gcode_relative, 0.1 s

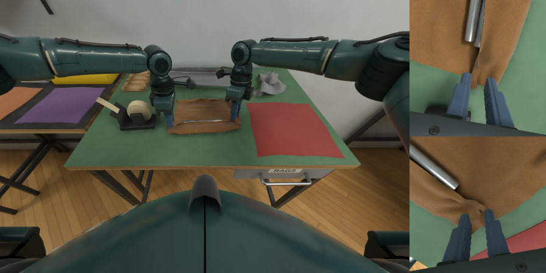R 524 -114 855, -17 0 -99, 84 -53 -14, 18. L 492 124 855, -3 0 -100, -100 -4 3, 18. Base. Head 0 50. Camera 107 0 1227, 64 0 -77, 0 -100 0

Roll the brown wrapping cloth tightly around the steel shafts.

T1 G91 G1 X1.6 Y0.4 Z10.1 A-0.2 B-1.6 C0.8 S29.9
T2 G91 G1 X3.3 Y-0.8 Z9.9 A0.0 B-1.0 C0.0 S30.5
